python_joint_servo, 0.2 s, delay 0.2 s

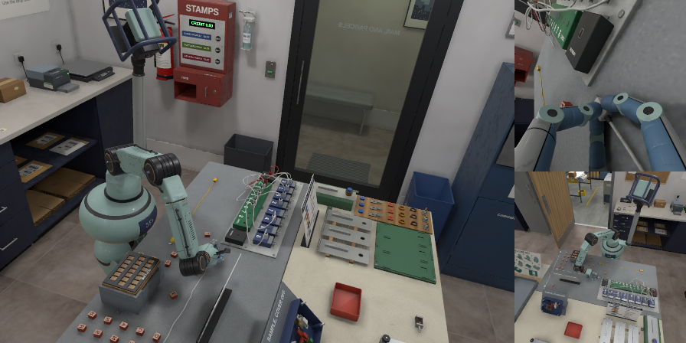R joints 33 59 86 49 81 24, 456 -96 894, 0 87 -50, 0 -50 -87, 6, tips 0 -6 142, 13 2 145, -13 2 145. Torso joints 315. Base. Camera 882 -1197 2023, -21 82 -53, 95 29 8
arm.servo_j([0.582, 1.038, 1.497, 0.855, 1.413, 0.426])
arm.gripper.move(0.006)
arm.move_thumb(0.000, -0.006, 0.142)
arm.move_index(0.013, 0.002, 0.145)
arm.move_middle(-0.013, 0.002, 0.145)
torso.move(0.315)
base.move(0.000, 0.000, 0.000)

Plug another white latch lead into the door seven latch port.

arm.servo_j([0.583, 1.006, 1.514, 0.853, 1.424, 0.438])
arm.gripper.move(0.012)
arm.move_thumb(0.000, 0.007, 0.133)
arm.move_index(-0.014, -0.009, 0.125)
arm.move_middle(0.016, -0.009, 0.124)
